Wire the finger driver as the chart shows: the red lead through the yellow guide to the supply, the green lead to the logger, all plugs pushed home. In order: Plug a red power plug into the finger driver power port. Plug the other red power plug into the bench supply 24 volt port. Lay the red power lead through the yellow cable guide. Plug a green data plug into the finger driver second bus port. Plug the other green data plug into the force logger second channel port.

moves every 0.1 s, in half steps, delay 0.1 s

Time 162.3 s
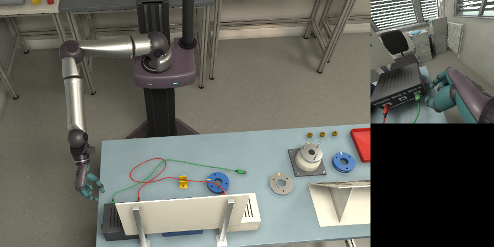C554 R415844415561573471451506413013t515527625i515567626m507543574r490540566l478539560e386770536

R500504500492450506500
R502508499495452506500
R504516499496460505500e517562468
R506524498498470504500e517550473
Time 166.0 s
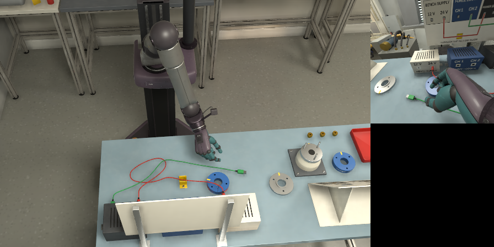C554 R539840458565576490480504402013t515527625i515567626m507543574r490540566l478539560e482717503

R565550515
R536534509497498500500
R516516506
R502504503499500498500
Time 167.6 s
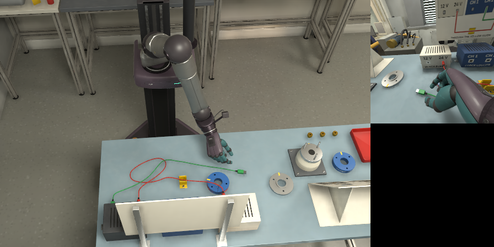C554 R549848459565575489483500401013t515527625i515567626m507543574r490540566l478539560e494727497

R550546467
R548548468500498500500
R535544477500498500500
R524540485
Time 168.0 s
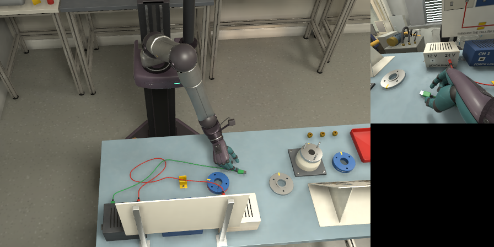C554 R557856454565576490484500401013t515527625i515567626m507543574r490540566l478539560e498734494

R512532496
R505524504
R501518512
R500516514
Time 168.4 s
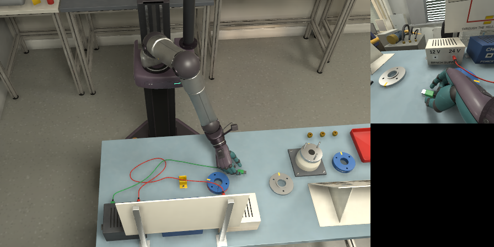C554 R560862453565576490485501401013t515527625i515567626m507543574r490540566l478539560e501741491

R499514513
R500512510
hold
hold
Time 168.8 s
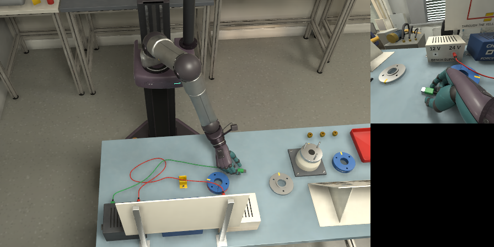C554 R560864455565576490485500401013t515527625i515567626m507543574r490540566l478539560e502743490

hold
Rt499505500i500494500
hold
Rt499506500i500493500
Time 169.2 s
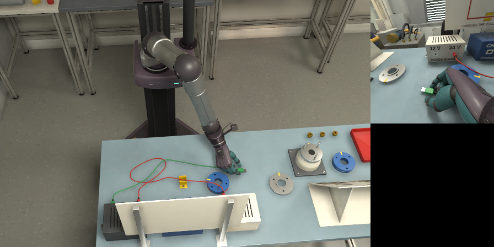C554 R560864455565575490485500401010t516529625i515564626m507543574r490540566l478539560e502743490

Rt499506500i500493500
Rt499506500i501493500
Rt500506498i501493498
Rt501516494i503484493m500500498r500500497l501500498
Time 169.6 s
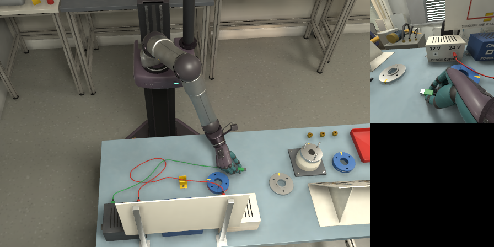C554 R560864455565575490485500401004t516532626i516560627m507543574r490540566l478539560e502743490

Rt502526489i505475488m500500497
R500496503t502528488i505474487m500500497r500500497l501500497
R498488504t502528488i505474488m500500497r500500497l501500497
R500476503t501524491i504477490m500500497r500500497
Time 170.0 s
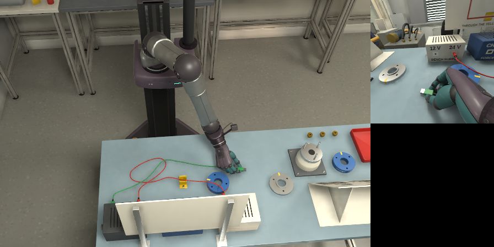C554 R560864455565576490485501401002t516534624i516558625m507543571r490540563l479539557e502743490

R498462501t501516495i503484494m500500497r500500497l500500498
R498448501t500513496i501487496m500500497r500500497l500500498
R498436501t501513496m500500497l500500498
R497442502m500500497r500501497l500501498
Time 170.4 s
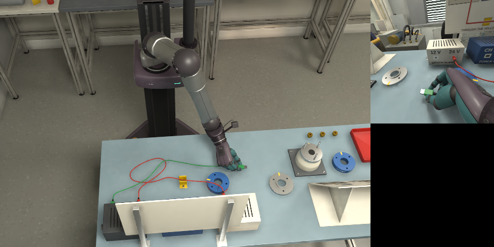C554 R560856455565576490485500401003t515533624i516559626m507543567r490540559l479539554e501736494

R498460501t502513496i502486495m500500497l500501498
hold
hold
R498498501m500501499r499501499l500501499
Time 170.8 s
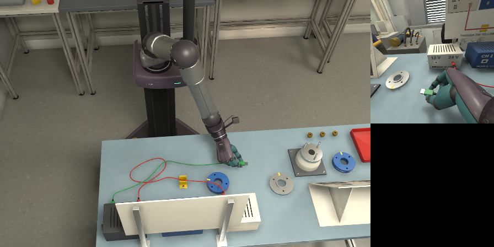C554 R560852455565576490485501401003t516533625i516559626m507543564r490541557l479540552e500732496

hold
R494494502
R481472504m500501499r500502499
R465442506500502500500
R444412511499514498500
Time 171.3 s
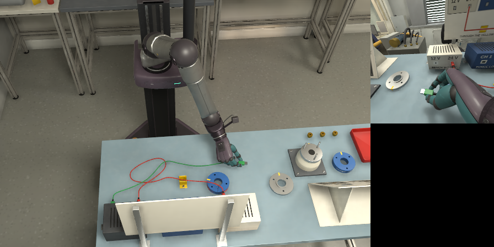C554 R559850455565576490485500401004t516533625i516559626m507545563r490543556l478541551e499731496

R427396515499526498500
R412394518499536498500
R402398521499542498500t502516495i503484494
R389414520500546497500t502519494i503481493
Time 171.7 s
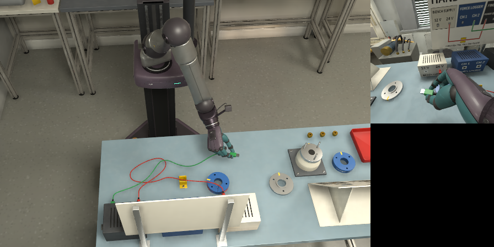C554 R544831457563575479468500405004t516533625i516559626m507545563r490543556l478541551e491713512

R380428521500548497500t502521492i504479491
R376448519499550498500t503524491i505477490
R375462518498550497500t503526489i505474488
R376478515498550497500t503527488i505473487l500501500
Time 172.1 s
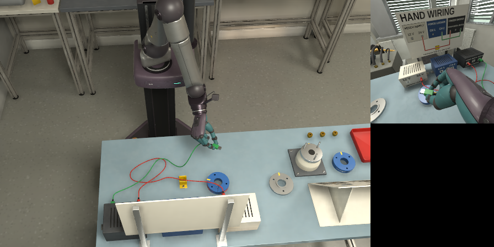C554 R527821459557574464446501416003t516534625i516558626m507545563r490543556l478541551e486705523

R376488512498550497500
R378494511499552498500t503527489
R379498510499552498500
R381500509499552498500
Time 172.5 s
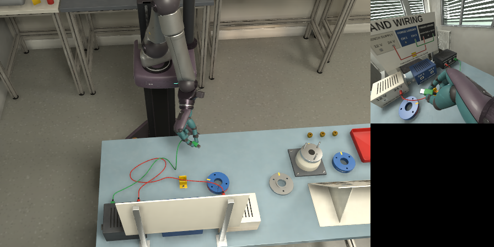C554 R506819460545572448424501435003t516534624i517558626m507545563r490543555l478542551e483701529

R381500509497550500500
R381500509497550500500
R385500504497550500500
R405500484496550498500t504524491i503476489
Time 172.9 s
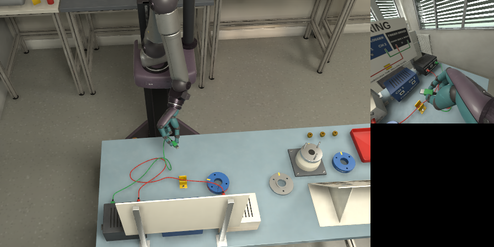C554 R486819461529571436409501460003t516534624i517558626m507545563r490543555l478542551e482701529

R434504459497550500500t504526490i503474488
R478524435497550500500t504527489i504473487
R518548421499550498500t502520493i503480492e560564405
R542578421499550498500t501517494i502483493
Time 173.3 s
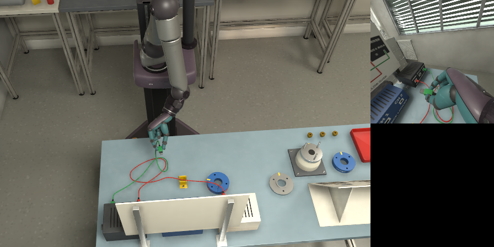C554 R475821454510570429401501487003t517534624i516558626m507545563r490543555l478542551e483703524

R550598425497550500500t501513496i502487496
R545612429497548500500
R541614427497542500500
R533606422497532500500i502486495
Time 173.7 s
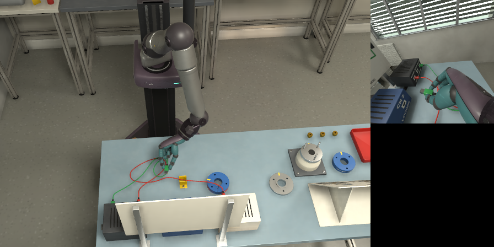C554 R483837440490569428401502516004t517533624i516559626m507545562r490543555l478542551e495720505

R525594418497522500500
R516572422
R507550434t501516495i503484494
R501528457t501519494i503482493
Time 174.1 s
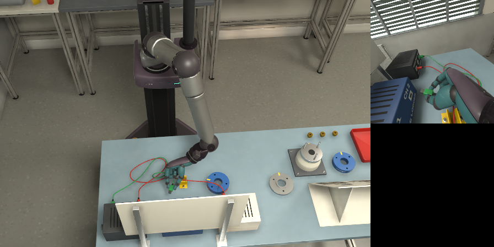C554 R487853427480568430404502529004t517533625i516559626m507545562r490543555l478542551e501740491

Rt502521492i504479491
Rt501519493i503481492
Rt501513496i502487495
hold
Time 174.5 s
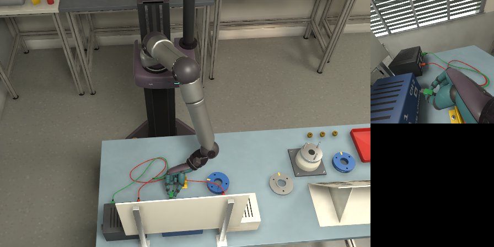C554 R487855423480568430404502528004t517533625i516559626m507545562r490543555l478542551e501745489

hold
R498498497500502497500
R499498491
R499498488499502496500
